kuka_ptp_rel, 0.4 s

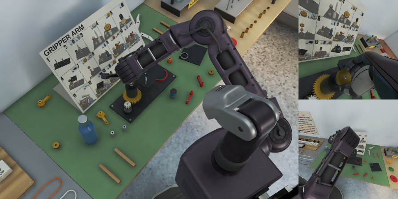R joints 116 4 -127 97 82 -75 127, 520 0 168, 0 0 -100, 81 -59 0, 25, tips 11 20 104, 20 59 105, 4 56 104, -8 36 47, -18 35 42. Torso joints 610. Base. Camera -52 250 1022, 46 -26 -85, -50 -87 0

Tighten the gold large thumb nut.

PTP_REL {A1 0.07, A2 0.12, A3 -0.01, A4 0.19, A5 -0.04, A6 0.03, A7 0.08}
GRIP(32.2)
SET_thumb({thumb_x -15.8, thumb_y -39.7, thumb_z 17.1})
SET_index({index_x 3.5, index_y 23.9, index_z 6.5})
SET_middle({middle_x -0.1, middle_y 17.8, middle_z 6.3})
